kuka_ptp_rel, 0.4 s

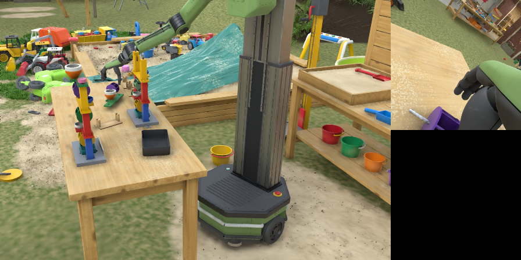R joints 4 41 53 -37 62, 407 -636 77, 2 -16 -99, 52 -84 15, 78, tips 15 0 124, 21 93 126, 4 93 125, -12 94 121. Torso joints 813. Base. Camera 1552 1248 776, -62 -66 -42, -73 68 1

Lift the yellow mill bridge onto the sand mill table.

PTP_REL {A1 -0.16, A2 0.18, A3 1.56, A4 -1.97, A5 -0.35}
GRIP(77.2)
SET_thumb({thumb_x 0.3, thumb_y 2.2, thumb_z -0.1})
SET_ring({ring_x 0.0, ring_y -1.4, ring_z 0.0})
